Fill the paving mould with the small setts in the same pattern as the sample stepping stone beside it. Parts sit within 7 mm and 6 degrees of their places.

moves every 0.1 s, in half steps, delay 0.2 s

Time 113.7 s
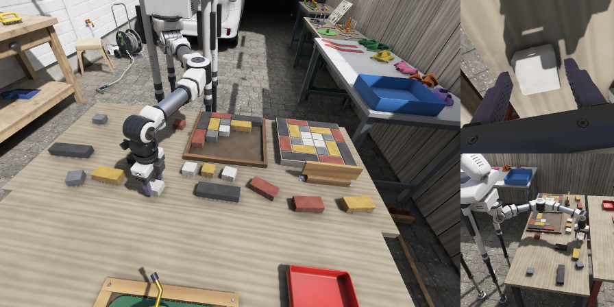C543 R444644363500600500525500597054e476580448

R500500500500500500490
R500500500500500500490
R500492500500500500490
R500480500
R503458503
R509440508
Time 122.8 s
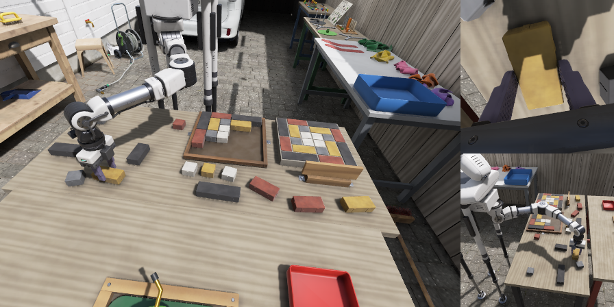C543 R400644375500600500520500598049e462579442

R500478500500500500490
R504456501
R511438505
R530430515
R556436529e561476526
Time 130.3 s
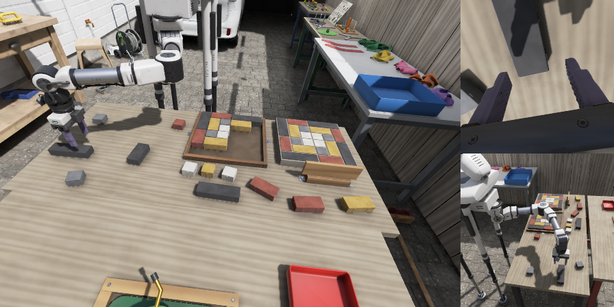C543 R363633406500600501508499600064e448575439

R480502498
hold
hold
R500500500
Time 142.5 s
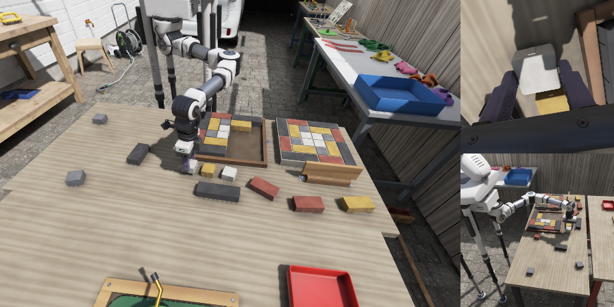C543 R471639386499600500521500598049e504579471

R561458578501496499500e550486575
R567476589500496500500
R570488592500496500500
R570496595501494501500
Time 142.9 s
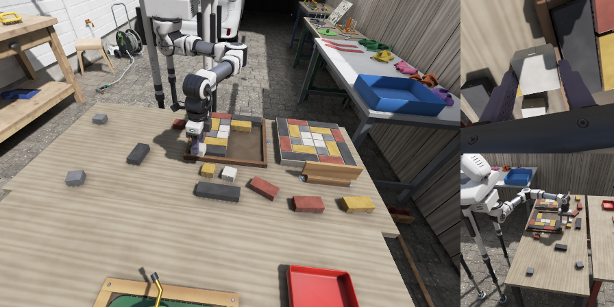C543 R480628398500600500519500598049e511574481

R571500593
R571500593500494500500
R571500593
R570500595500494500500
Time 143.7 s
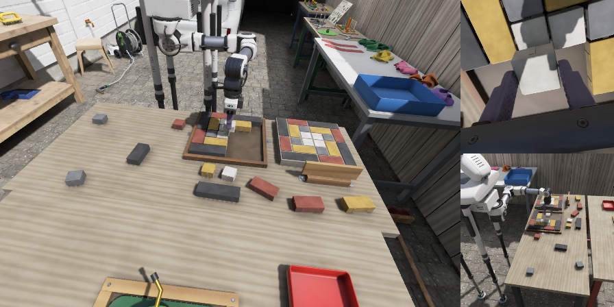C543 R509628435499600499513501599049e524574524

R516520521
R507510507
hold
R500498500
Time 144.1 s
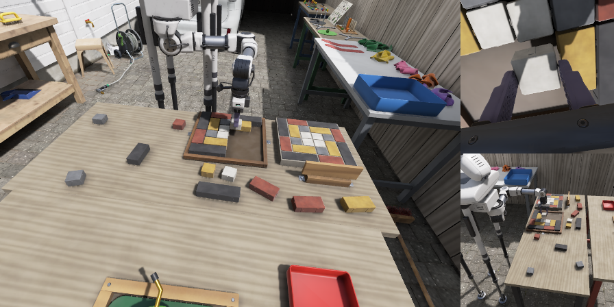C543 R515632444500600500511500599049e524576535

hold
R500504500
R501510501500498500500
R501520501
R500528500
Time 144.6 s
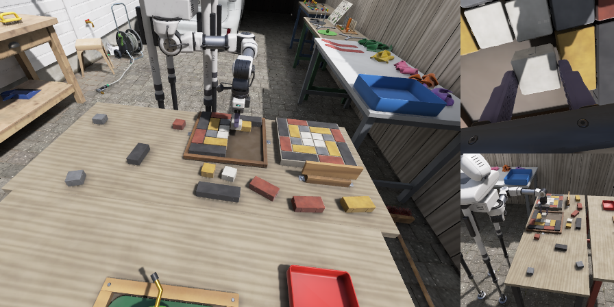C543 R515633444500600500511500599049e524576535

R497530503
R494524506
R493516507
R494510506
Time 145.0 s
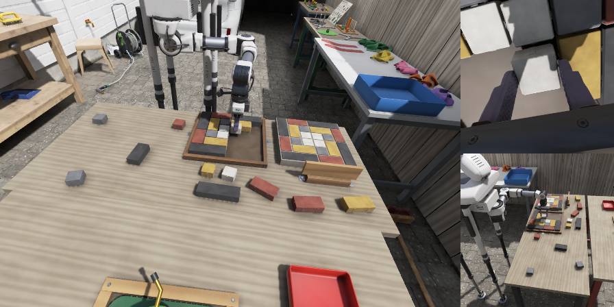C543 R515638444500600500510500599049e524579535

R496508504
R497506503
R499504501500500500515
hold
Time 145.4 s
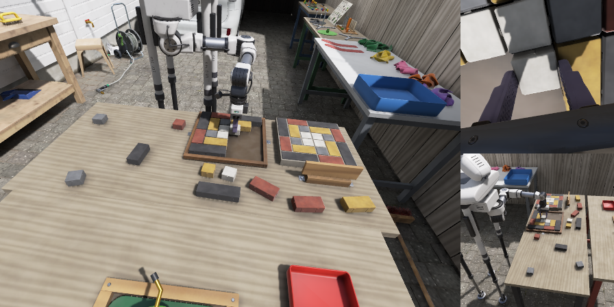C543 R514641445500600500510500599049e524580536

hold
hold
hold
hold
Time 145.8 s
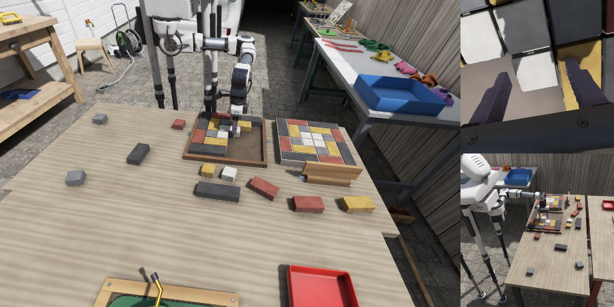C543 R514641445500600500510500599064e524580536

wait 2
R500486500e500502500
R497474500
R479468502
R455470504
R425476506
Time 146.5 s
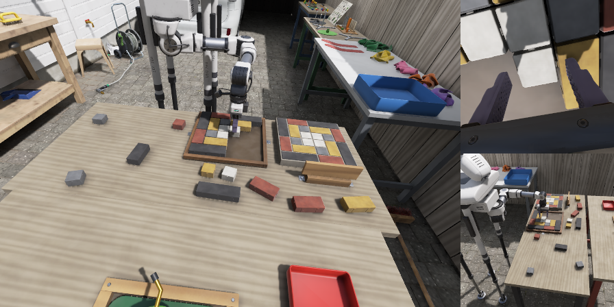C543 R514639445500600500510500599064e524580536

R401484508
R388494509
R386498509
R387500511
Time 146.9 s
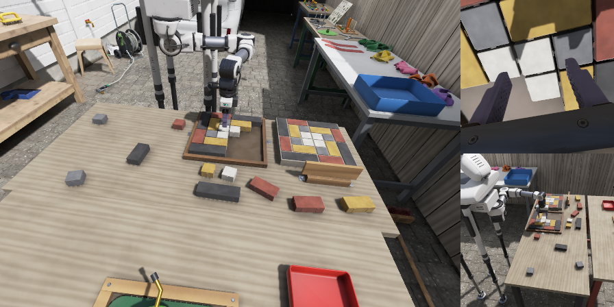C543 R503634446500600500510500599064e524577535

R387500511e500506450
R388500509
R387500508501498501500
R386500509
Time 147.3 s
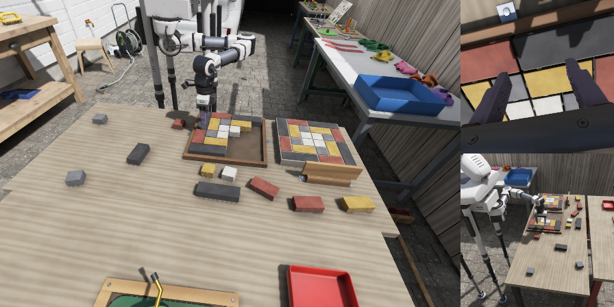C543 R477633449501600500510500599064e524577527

R386500509
R387500511
R387500511
R387500511
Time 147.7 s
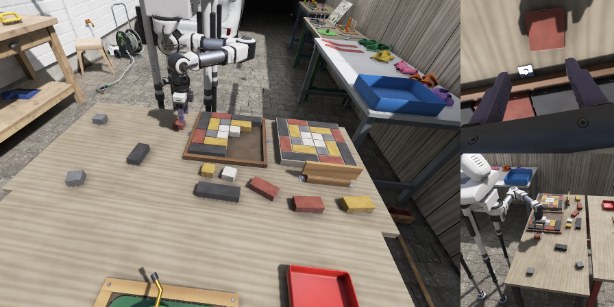C543 R454633451500600500509500600064e522576511

R387500511e450500385
R388500509e440506384
R388500509
R387498508
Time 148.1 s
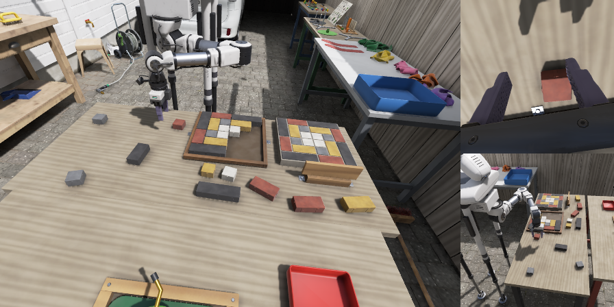C543 R431633453500600500509500600064e515575488

R387502511501500501500
R386500509
R387500511
R386500509
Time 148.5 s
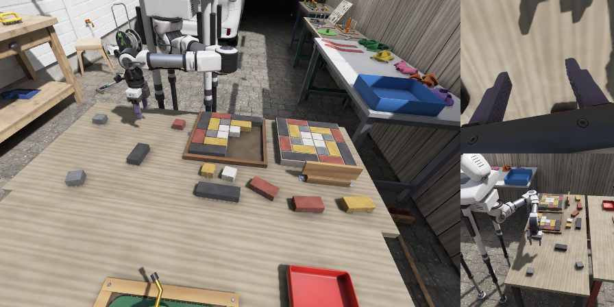C543 R408633455500600500509500600064e498574465

R388500509
R388500509e384502441
R388500509e383504451
R393502508e390506461
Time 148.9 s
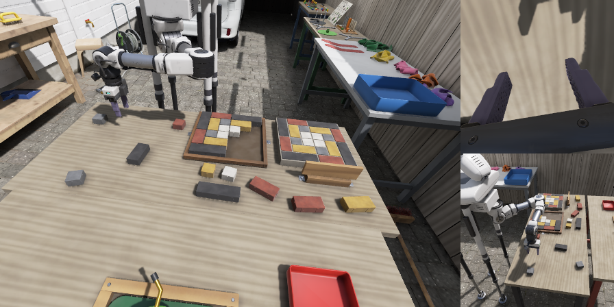C543 R384633457500600500509500600064e475573448

R403504506e396504472
R428508506
R453508505
R479504502
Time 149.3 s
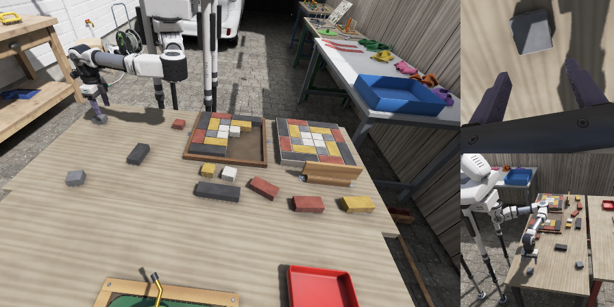C543 R363634459500600500509500600064e452574440

hold
hold
R500500500
R500502500
R500512500
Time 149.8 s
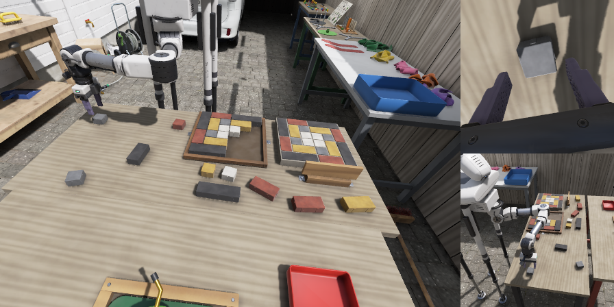C543 R357635460499600500509500600064e446574439

R501524501501498499500
R501536501
R499540501
R500536500
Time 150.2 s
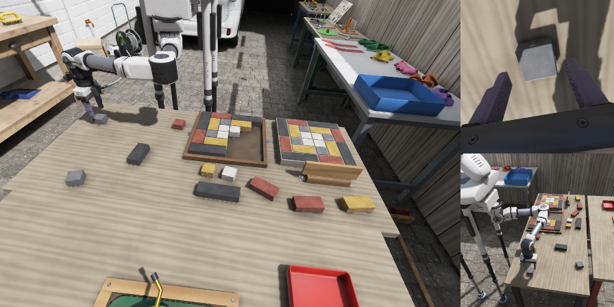C543 R357638460500600500508500600064e446576439

R500526500
hold
R500504500
hold
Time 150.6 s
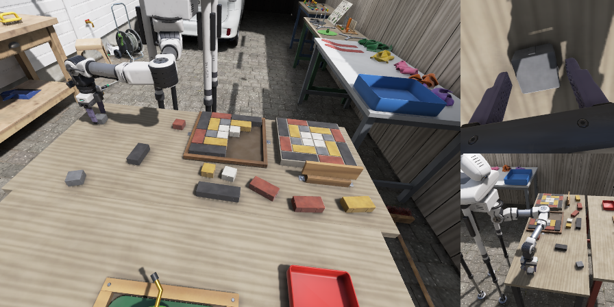C543 R357645460500600500508500600064e445579439

hold
R500500500500500500460
R500500500500500500460
R500500500500500500460
R500500500500500500460
R500500500500500500490
R500500500500500500490
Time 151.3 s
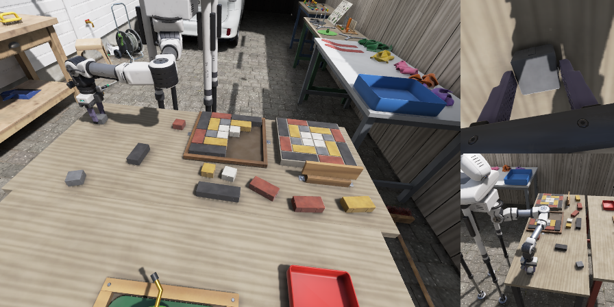C543 R357645460500600500508500600051e445579439

R500492500500500500490
R500478500
R504458499
R513440498
R532434498
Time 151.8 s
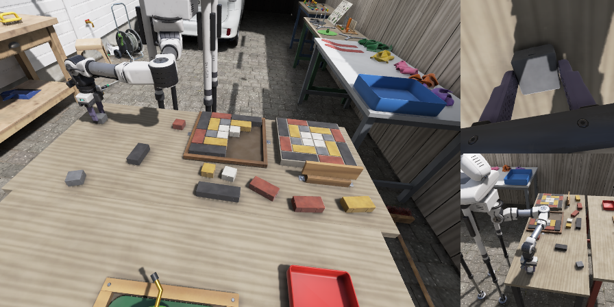C543 R357643460500600500508500600049e445578439

R561440495
R589456491e594486524
R603474491
R609490491
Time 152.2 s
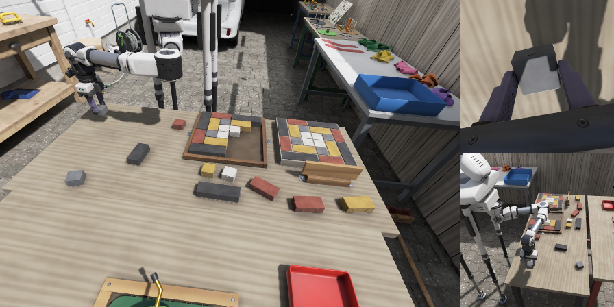C543 R363631459500600500508500600049e452572440

R610496489
R612498491500502500500
R612500491
R612500491
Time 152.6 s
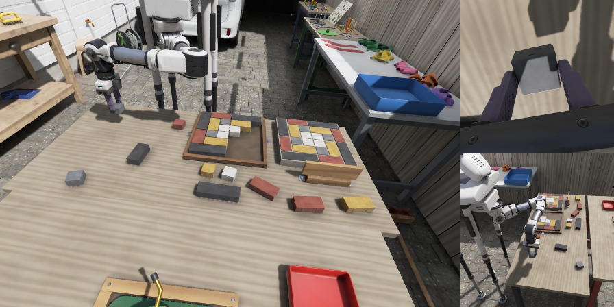C543 R385628457500600500508500600049e476572448

R612500488
R612498488499500499500
R612500488
R610500489e573520606
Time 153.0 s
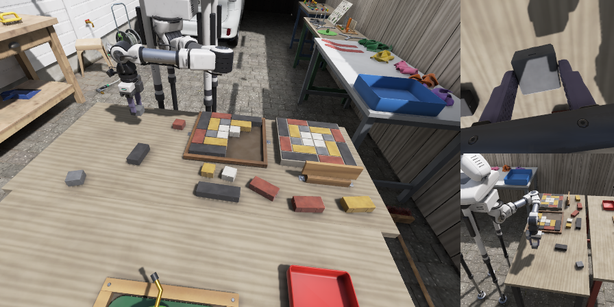C543 R407628455499600500509500600049e498573465

R610500489e566520610
R610498489
R612498491
R610500489
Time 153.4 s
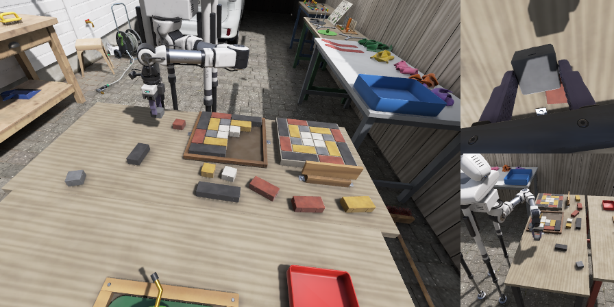C543 R430628452500600500509500600049e514577487

R612500488
R612500488
R612498491
R612498491
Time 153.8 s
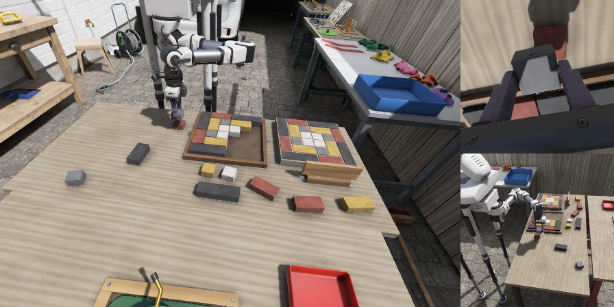C543 R453628450500600500509500600049e522578509

R610498489499502499500e506512566
R610500489
R610500489
R612498488
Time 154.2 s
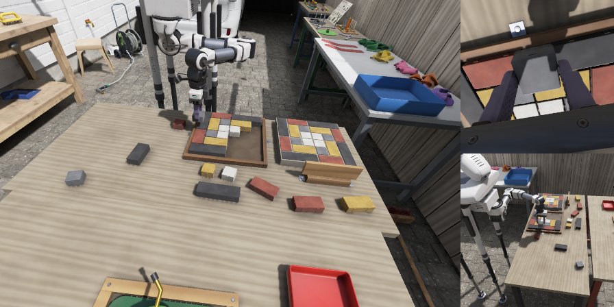C543 R473628448500600500509500600049e524579525

R612500488500500500500
R610500489
R610502489
R607506489
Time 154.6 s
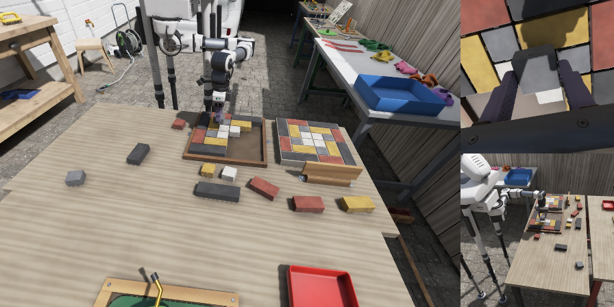C543 R498628445500600500510500599049e524580532

R602512490
R579518493
R549520495
R524518495
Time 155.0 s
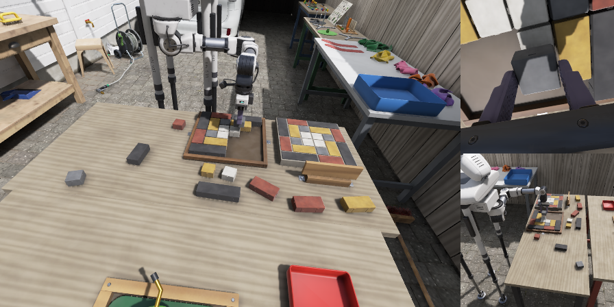C543 R518629444499600500510500599049e524580534

hold
hold
R499498501
hold
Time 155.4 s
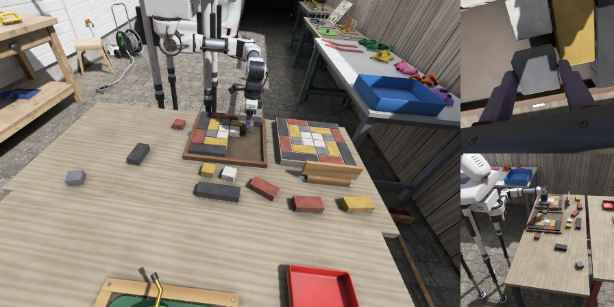C543 R527633442500600500510500599049e524581533

hold
R501506499
R501516499
R501524499
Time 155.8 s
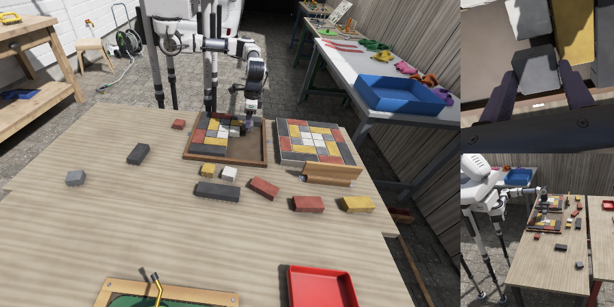C543 R527632443500600500510500599049e524581534

R500528500
R497526503
R493522507
R494514506
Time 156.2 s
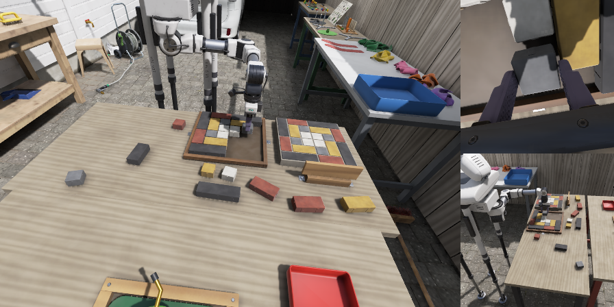C543 R527637442500600500510500599049e524583533

R496510504
R497506503e499512504
R499504501500500500515
R500502500
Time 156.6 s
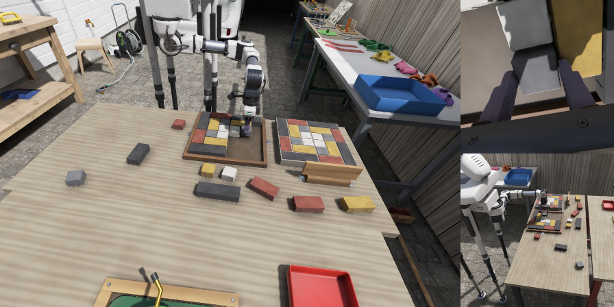C543 R526640444500600500510500599049e523585535

hold
hold
hold
hold
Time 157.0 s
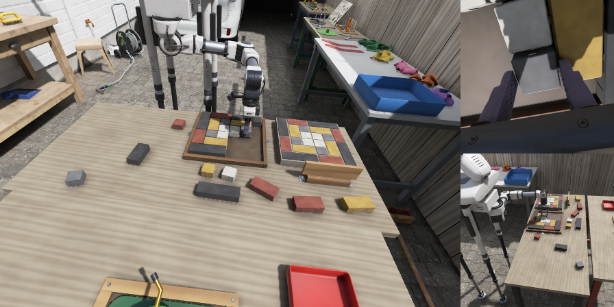C543 R526641444500600500510500599057e523587535

hold
hold
R500486500
R499474496
R494466480500502500500
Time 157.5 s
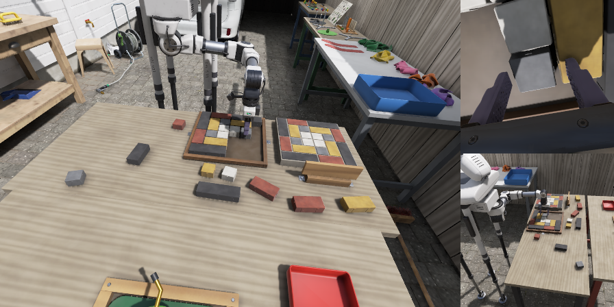C543 R526641444500600500510500599064e523587535

R488470458500504500500
R479478427500506500500
R473486404500508500500
R468494392500510500500
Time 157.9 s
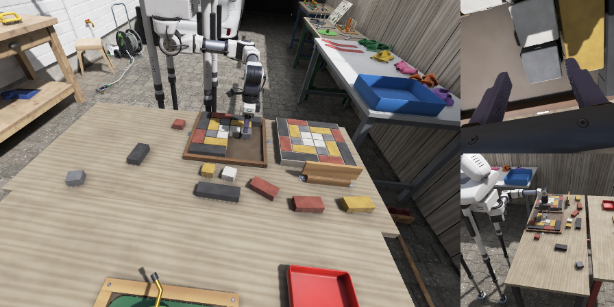C543 R525635440500600500511500599064e524583531

R467498390499510499500
R467500390499510499500
R468500392499510499500
R470502390499512501500
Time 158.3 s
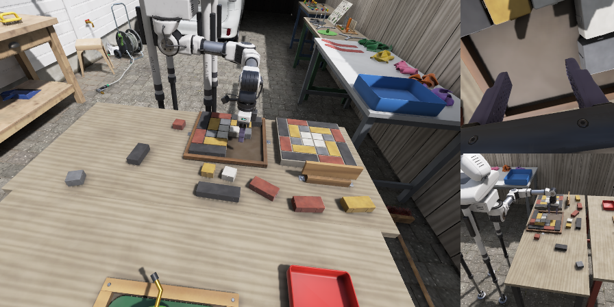C543 R520633422500600500517500599064e522581510

R468502392499512501500
R470504396499510499500
R471506406499508499500
R480508428499506499500
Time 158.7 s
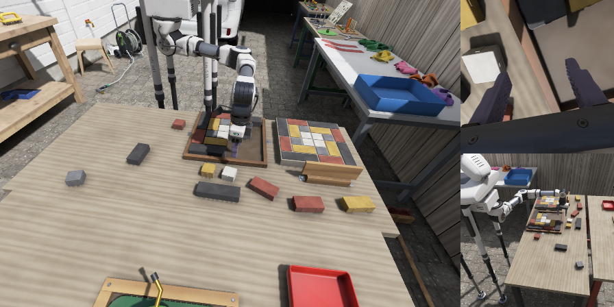C543 R512633397499600500525500597064e515580488

R488508455499504499500
R495506479
hold
R503500500500500500500
